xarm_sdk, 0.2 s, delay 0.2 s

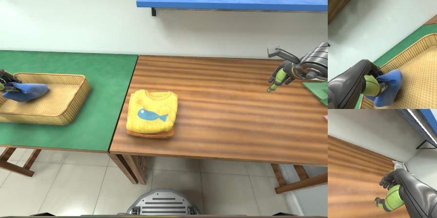R 505 -415 126, 13 0 -99, 84 -54 11, 35, tips 15 22 124, 21 72 126, 4 72 126, -12 72 122, -28 75 109. L 532 613 89, 36 -3 -93, -93 4 -36, 5, tips 15 -39 124, 21 -60 126, 3 -56 126, -13 -51 122, -27 -52 109. Base. Head 0 52. Camera 97 1 490, 62 0 -78, 0 -100 0
right.set_servo_cartesian([505.0, -415.3, 126.0, 173.7, -4.1, 57.7])
right.set_gripper_position(311)
right.move_thumb(14.8, 21.6, 124.3)
right.move_index(20.7, 71.8, 125.6)
right.move_middle(3.9, 71.6, 125.6)
right.move_ring(-12.4, 72.0, 121.9)
right.move_little(-27.9, 74.7, 109.1)
left.set_servo_cartesian([531.7, 612.7, 89.2, -158.8, -0.6, -92.8])
left.set_gripper_position(40)
left.move_thumb(15.5, -38.5, 124.0)
left.move_index(21.4, -59.7, 126.3)
left.move_middle(2.7, -56.3, 126.0)
left.move_ring(-12.8, -51.3, 122.3)
left.move_little(-27.5, -51.6, 109.1)
base.move(0.0, 0.0, 0.0)
head.move(-0.1, 51.5)

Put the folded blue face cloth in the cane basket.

right.set_servo_cartesian([504.9, -415.4, 126.0, 173.8, -4.2, 57.7])
right.move_thumb(14.7, 21.3, 124.9)
right.move_index(20.6, 72.0, 125.6)
right.move_middle(3.9, 71.8, 125.6)
right.move_little(-27.8, 74.9, 109.1)
left.set_servo_cartesian([507.9, 607.3, 61.1, -163.6, -0.7, -92.8])
left.set_gripper_position(0)
left.move_thumb(20.6, -78.6, 101.1)
left.move_index(19.6, -34.2, 114.7)
left.move_middle(4.6, -43.2, 119.1)
left.move_ring(-12.4, -49.7, 121.7)
left.move_little(-27.0, -52.3, 109.1)
head.move(0.1, 51.5)
